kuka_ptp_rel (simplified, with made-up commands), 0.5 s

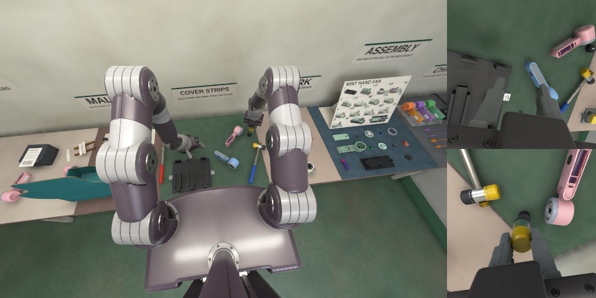R joints 4 60 1 92 -11 19 -149, 531 -236 139, 11 -7 -99, 42 91 -2, 28. L joints -8 42 13 126 -41 -27 59, 411 74 176, 29 -34 -90, 11 -92 38, 46. Torso joints 843. Base. Camera 8 -8 900, 47 -6 -88, -12 -99 0

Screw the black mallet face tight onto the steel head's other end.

R: PTP_REL {A1 1.98, A2 9.60, A3 -4.44, A4 -13.96, A5 9.33, A6 16.11, A7 -17.27}
R: GRIP(0.0)
L: PTP_REL {A1 -1.73, A2 0.31, A3 -1.19, A4 0.05, A5 4.45, A6 3.34, A7 11.29}
